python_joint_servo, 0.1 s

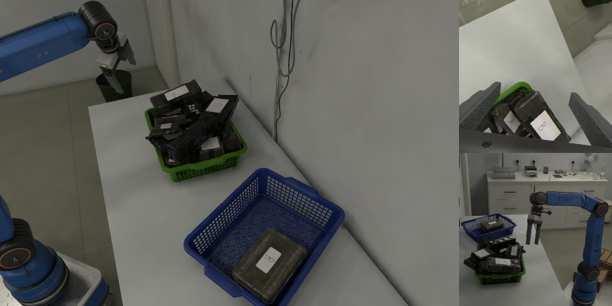R joints 32 -1 83 22 82 51, 819 -295 292, 42 18 -89, 90 7 44, 116. Camera -31 -1056 886, 68 28 -67, 38 -93 -1
arm.servo_j([0.564, -0.018, 1.446, 0.392, 1.437, 0.896])
arm.gripper.move(0.116)

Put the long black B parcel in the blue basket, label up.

arm.servo_j([0.518, 0.011, 1.418, 0.272, 1.406, 0.811])
